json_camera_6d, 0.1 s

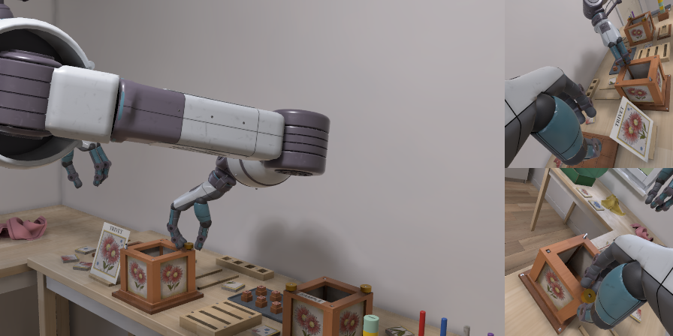R -162 191 1692, -4 98 20, -95 -10 31, 27, tips 21 34 154, 34 82 155, 9 82 154. L -469 35 1858, 15 97 17, -99 14 10, 36, tips 22 -30 153, 34 -86 155, 9 -86 154. Base. Camera 652, 2 -98 -18
{"right": {"position": [-0.162, 0.191, 1.692], "rotation": [-0.325, 0.173, -0.930, -0.945, -0.096, 0.313], "gripper": 0.027, "thumb": [0.021, 0.034, 0.154], "index": [0.034, 0.082, 0.155], "middle": [0.009, 0.082, 0.154]}, "left": {"position": [-0.469, 0.035, 1.858], "rotation": [-0.075, 0.184, -0.980, -0.985, 0.138, 0.102], "gripper": 0.036, "thumb": [0.022, -0.030, 0.153], "index": [0.034, -0.086, 0.155], "middle": [0.009, -0.086, 0.154]}, "base": [0.000, 0.000, 0.000]}

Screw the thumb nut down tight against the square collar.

{"right": {"position": [-0.162, 0.191, 1.693], "rotation": [0.105, 0.178, -0.978, -0.994, -0.016, -0.110], "gripper": 0.027, "thumb": [0.021, 0.034, 0.154], "index": [0.034, 0.082, 0.155], "middle": [0.009, 0.082, 0.154]}, "left": {"position": [-0.469, 0.035, 1.859], "rotation": [-0.075, 0.184, -0.980, -0.985, 0.139, 0.102], "gripper": 0.036, "thumb": [0.022, -0.030, 0.153], "index": [0.034, -0.086, 0.155], "middle": [0.009, -0.086, 0.154]}, "base": [0.000, 0.000, 0.000]}
